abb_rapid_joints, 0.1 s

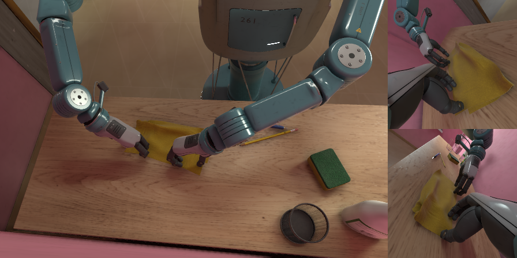R joints -49 115 44 90 141 -46 -70, 542 -346 16, 2 3 -100, 42 91 4, 36, tips 14 17 125, 21 68 126, 4 69 125. L joints 95 -12 -85 49 92 -51 -41, 577 -192 16, 20 -5 -98, 5 100 -4, 38, tips 13 -17 124, 21 -71 125, 4 -70 125. Torso joints 166. Camera 794 -104 717, -41 -11 -91, -9 99 -8
T_ROB_R: MoveAbsJ [-49.2,114.7,44.0,89.5,141.0,-46.4,-70.1], vmax, fine, tool0;
T_ROB_R: g_MoveTo 36.3;
T_ROB_R: Set_thumb [14.4,17.4,124.7];
T_ROB_R: Set_index [20.9,68.2,125.7];
T_ROB_R: Set_middle [4.0,69.3,125.4];
T_ROB_L: MoveAbsJ [95.5,-12.1,-84.8,49.1,92.4,-50.8,-40.7], vmax, fine, tool0;
T_ROB_L: g_MoveTo 37.9;
T_ROB_L: Set_thumb [13.3,-17.4,124.5];
T_ROB_L: Set_index [21.0,-71.0,125.1];
T_ROB_L: Set_middle [4.4,-69.6,125.2];
Set_torso [165.9];

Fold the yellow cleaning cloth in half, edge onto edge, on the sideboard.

T_ROB_R: MoveAbsJ [-50.6,115.0,44.5,89.2,142.1,-45.7,-71.1], vmax, fine, tool0;
T_ROB_R: g_MoveTo 18.0;
T_ROB_R: Set_thumb [15.4,19.4,124.7];
T_ROB_R: Set_index [20.9,62.2,125.7];
T_ROB_R: Set_middle [4.0,64.3,125.4];
T_ROB_L: MoveAbsJ [94.6,-13.3,-84.4,47.0,92.8,-50.4,-42.3], vmax, fine, tool0;
T_ROB_L: g_MoveTo 20.2;
T_ROB_L: Set_thumb [15.7,-23.6,124.2];
T_ROB_L: Set_index [21.0,-67.0,125.1];
T_ROB_L: Set_middle [4.4,-64.6,125.2];
Set_torso [165.0];
